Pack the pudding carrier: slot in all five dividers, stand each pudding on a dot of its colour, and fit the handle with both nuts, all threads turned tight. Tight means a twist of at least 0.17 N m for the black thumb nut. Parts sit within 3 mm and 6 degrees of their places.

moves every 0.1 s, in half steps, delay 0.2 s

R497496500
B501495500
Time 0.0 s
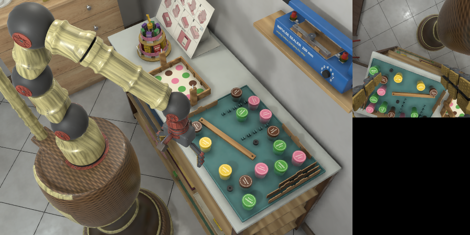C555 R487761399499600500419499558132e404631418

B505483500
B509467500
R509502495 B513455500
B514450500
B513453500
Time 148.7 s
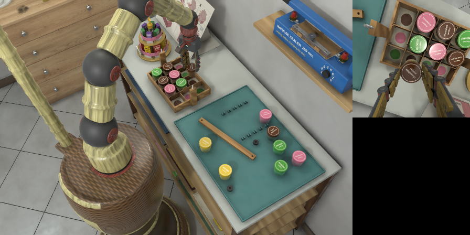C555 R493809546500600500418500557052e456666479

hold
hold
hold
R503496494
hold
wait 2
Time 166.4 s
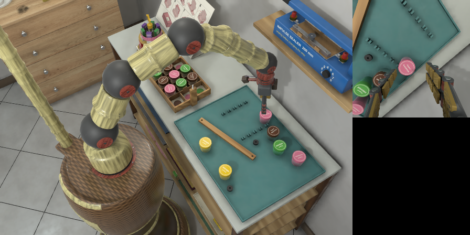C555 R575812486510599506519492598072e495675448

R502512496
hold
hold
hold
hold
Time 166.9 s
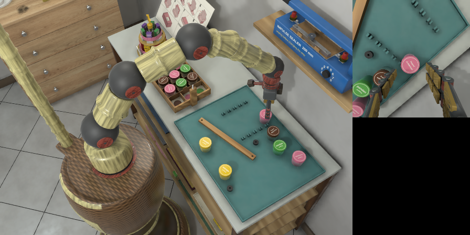C555 R577816485507600504520494598072e498678448

hold
hold
R496496501
R494496503
hold
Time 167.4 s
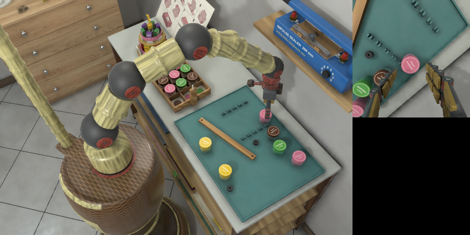C555 R577816485507600504520495598072e498679448

hold
hold
R496512498496500507500
R493526498493500513500
R493538498494500511500
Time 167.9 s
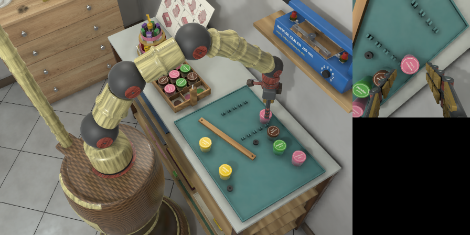C555 R577817485506600503520496598072e499680449

R497534500497500506500
R497526500
R496514501
R494504500
R497498500
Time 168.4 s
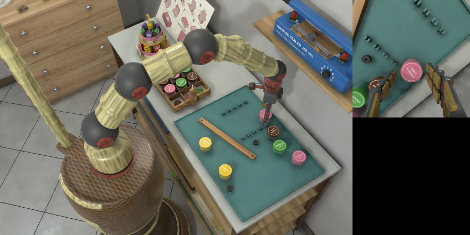C555 R576825485500600500520500598072e503687451

hold
R499496499500500500477
hold
R497496500
hold
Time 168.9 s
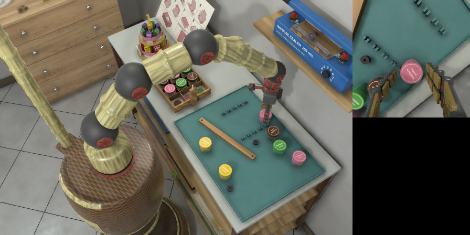C555 R576826485500600500520500598072e503688451

hold
hold
hold
hold
R497496500500500500496
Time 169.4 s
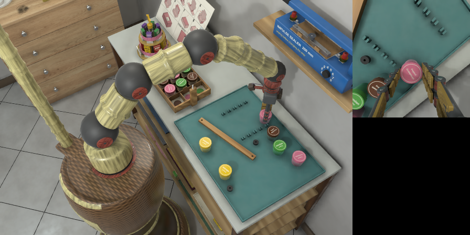C555 R576826485500600500520500598052e503688451

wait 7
R496494498
hold
hold
hold
R499474499
R494454503501500499500
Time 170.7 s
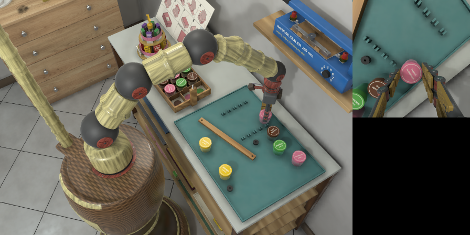C555 R576826485500600500520500598052e503687451

R477442519504500493500
R452448537504500490500
R435454556
R425462566
R419472571498500504500
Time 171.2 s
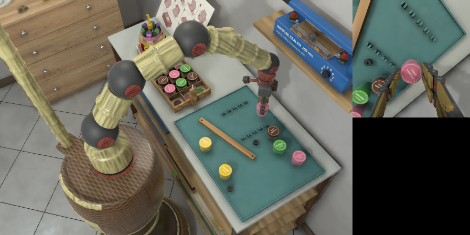C555 R570815490505600502520497598052e496678451

R419476571
R418480570498500507500
R416480571497500508500
R416482571
R417480573
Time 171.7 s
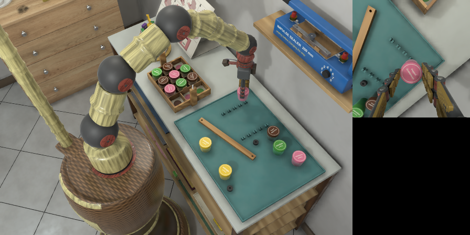C555 R547809511501600500520500598052e483670462

R416480571
R416480571500500503500
R416482571
R419480571
R419480571
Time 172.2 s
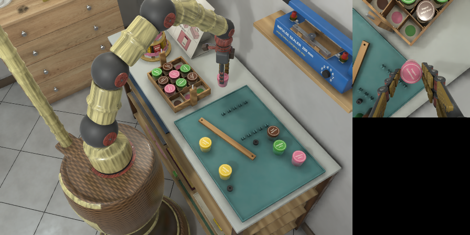C555 R525805530500600499520501598052e471667470

R419480571
R419480571501502501500
R420482570
R420482570
R420484570
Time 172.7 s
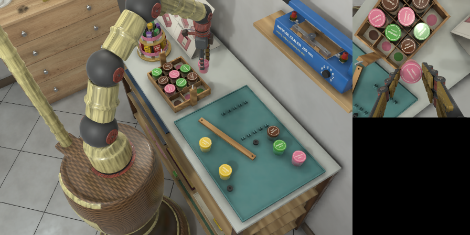C555 R506801547500600499521501598052e462666477

R420486570
R423494567
R429506562
R438516554
R454528538
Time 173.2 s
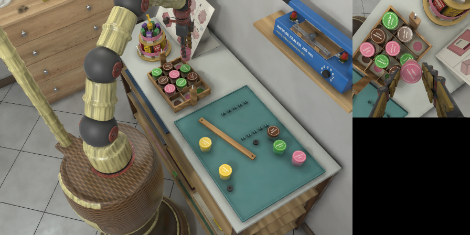C555 R485799566500600499521501598052e451668486

R470534523
R486534511
R494526503
R499514499
hold
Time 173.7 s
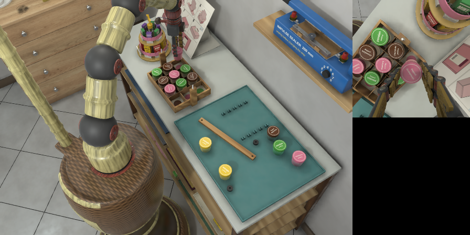C555 R475808574500600499521501598052e447675493

hold
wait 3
R503496494
hold
hold
hold
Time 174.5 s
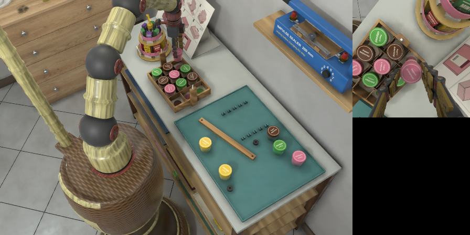C555 R475809574500600499521501598052e447676494

R500510497
R500528497
R502544496
R503546497501500499500
R500542497
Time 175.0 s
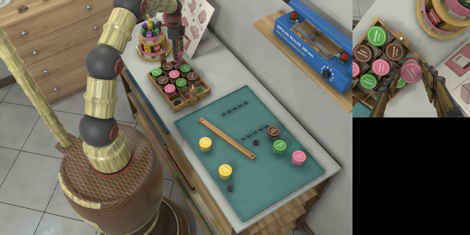C555 R476815574500600499521501598052e448679496

R499536496
R499526496
R500518497500500500510
R500508497500500500508
hold
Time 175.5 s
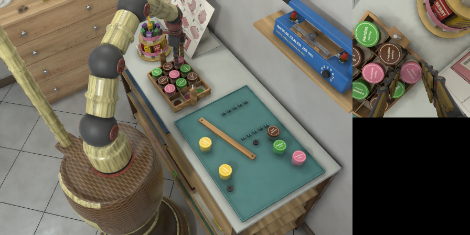C555 R476824574500600500521500598052e449684498

R500494497
hold
hold
hold
hold
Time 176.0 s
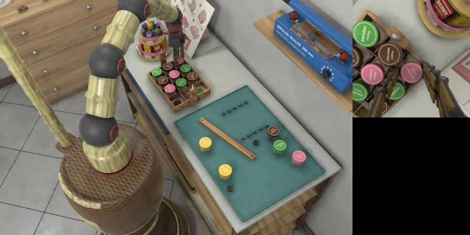C555 R476825573500600499521500598060e449685499

R502476496
R506454492501500501512
R523446472
R543456443500502500500
R563468424
R573478417
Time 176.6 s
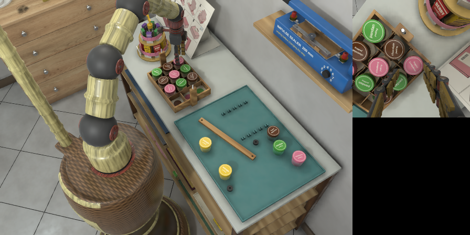C555 R479817570500600500521500598060e449680495

R574488413
R574492413
R574492413
R574492413
R573494411499502499500
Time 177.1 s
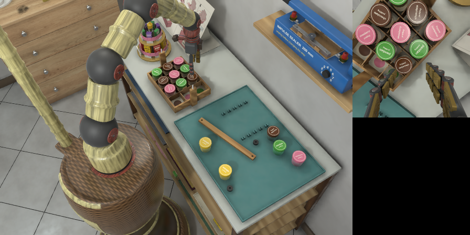C555 R498814549500600500522500598072e458672483

R573494411
R574494413
R574494413
R576494411
R574494413499502499500
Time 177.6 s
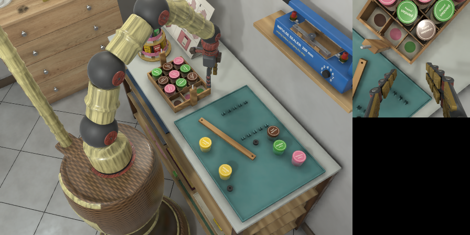C555 R517813527500600500523500597072e468668472

R573494411
R573494411
R573494411
R572494413
R573494414
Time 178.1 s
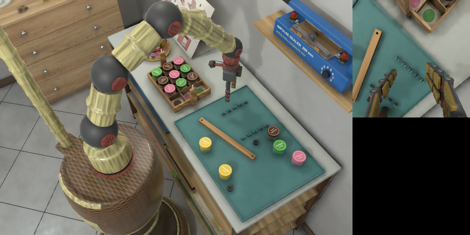C555 R540812502500600501524499597072e480667457

R573494414499502499500
R573494414
R570494414
R572494416
R570492414
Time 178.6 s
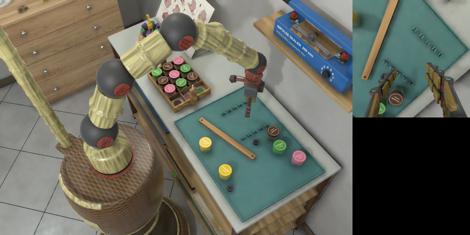C555 R558811482500600501524499597072e488669448

R573492414499502499500
R573492414
R570494414499502496500
R572494416503500492500
R569494415504500490500
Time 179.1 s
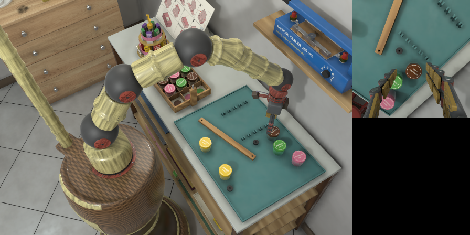C555 R578810460500600501525499597072e498674437

R569492415503500489500
R564494422502502490500
R557498432502502493500
R547510445500500497500
R535518456497500503500
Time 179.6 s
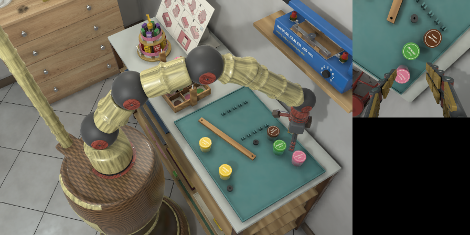C555 R596810439507600504526494596072e506679425

R521522472496500507500
R509520486493500510500
R500512494
hold
hold
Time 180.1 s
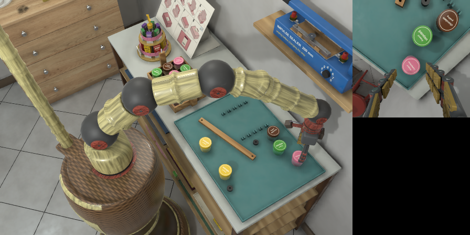C555 R604816431501600501526499597072e513689421

hold
hold
hold
R497498503
R496496504
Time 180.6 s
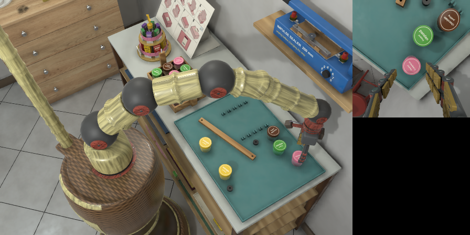C555 R604816430501600501526499597072e514689421

R494496503
hold
hold
hold
R496510498499500501500
R493526498
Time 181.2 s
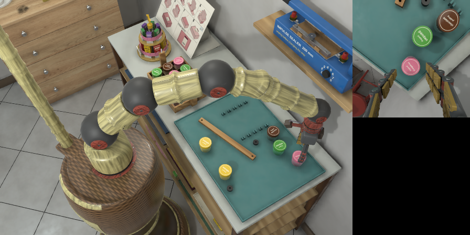C555 R604816431502600501526499597072e514689421

R494536500500500503500
R497534500
R499526499
R496518498
hold
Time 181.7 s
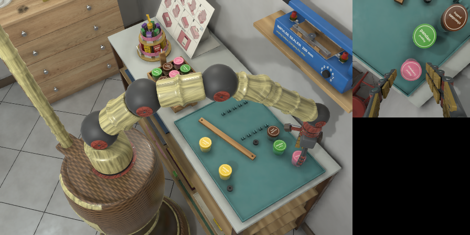C555 R603824431500600500526500597072e516694421

hold
hold
R497496500499500499477
hold
hold
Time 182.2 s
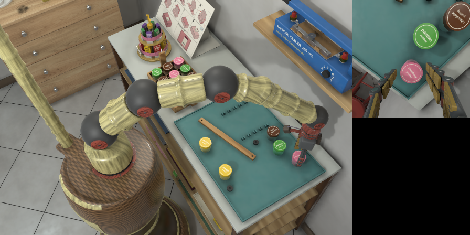C555 R603826431500600500526500597072e517696421

hold
hold
hold
hold
hold
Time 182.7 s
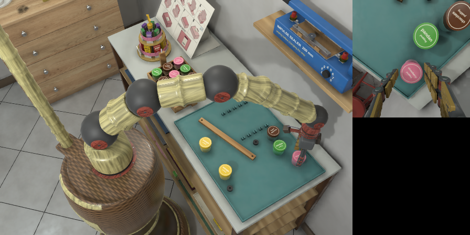C555 R603826431500600500526500597056e516696422

hold
hold
R497496500500500500496
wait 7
R496496498
hold
hold
R496474498
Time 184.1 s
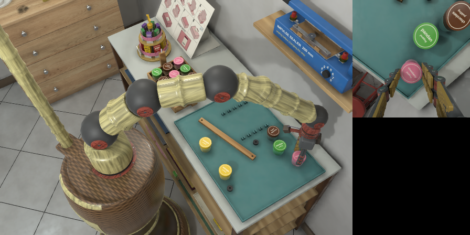C555 R603826431500600500526500597052e516696422

R494452500501502499500
R491430511504502493500
R481426524507504487500
R468422544510504485500
R453428564509506486500
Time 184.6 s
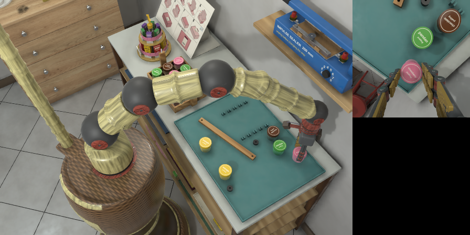C555 R602814433505600502527496596051e511685422

R441440578506506492500
R436450583503506497500
R433458583501506504500
R430464583500506508500
R427466580497506511500
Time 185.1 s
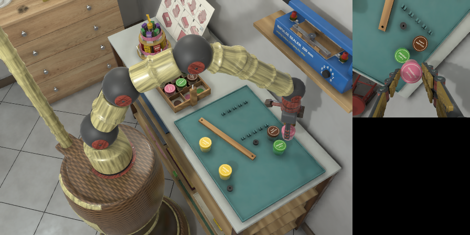C555 R587800452512599506532490594051e496668429

R424466580496506510500
R420466579496506510500
R419466577495506513500
R419466574497506511500
R417468573497506508500
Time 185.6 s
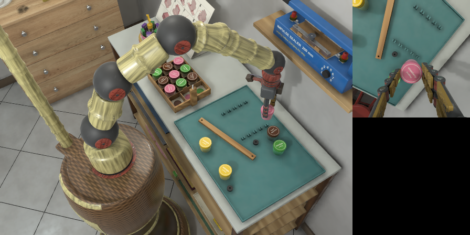C555 R569793471505600502537496593051e487662437

R413468571497506506500
R412466570500506503500
R412466567501504501500
R409466564501506501500
R408466563500506503500
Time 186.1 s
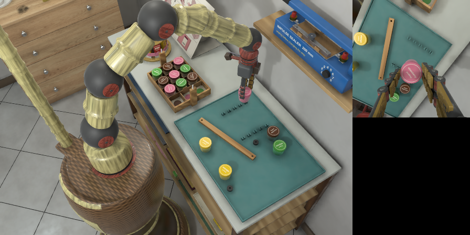C555 R548785490501600499543500590051e475655445

R409468561501506501500
R408470560501506501500
R404472558501506501500
R401478555500506503500
R400490551500506503500
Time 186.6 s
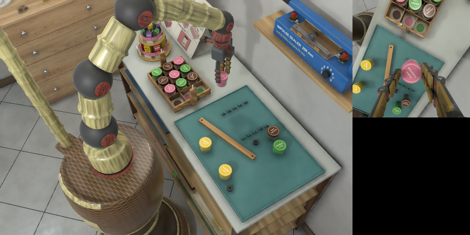C555 R524778506501600500547500588051e460648448

R403510548501506501500
R405530546501506501500
R418554539501506501500
R433572531501506501500
R453584520501506501500
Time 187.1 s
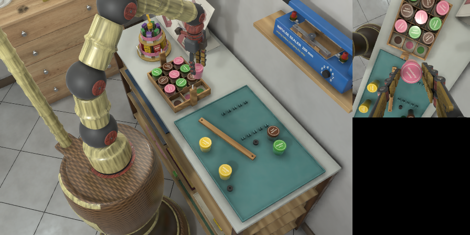C555 R496782520501600499553500585051e448646454

R471584511501504501500
R483578502501504501500
R492564500
R496548498503502500500
R499534499503502500500
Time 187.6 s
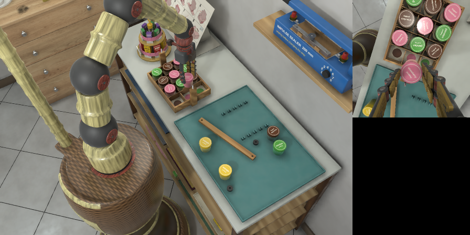C555 R488802523500600499556501583051e450653463

R500518497500502500500
hold
hold
hold
hold
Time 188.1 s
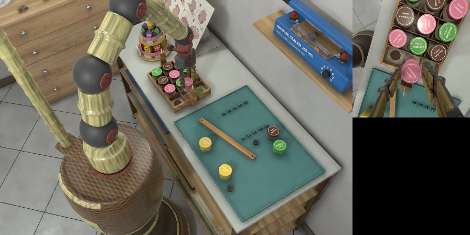C555 R488808523500600499557501582051e452658467

hold
R502498496
R503498494
R503498494
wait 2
R499512499
R500528500
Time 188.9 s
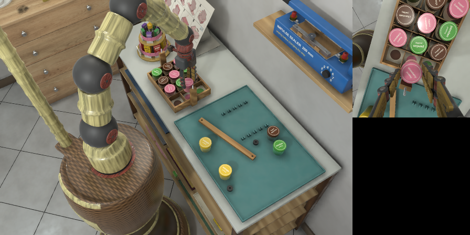C555 R488809523500600499557501582051e453658467

R499542499
R501546499
R500544497
R500536497
R500526497
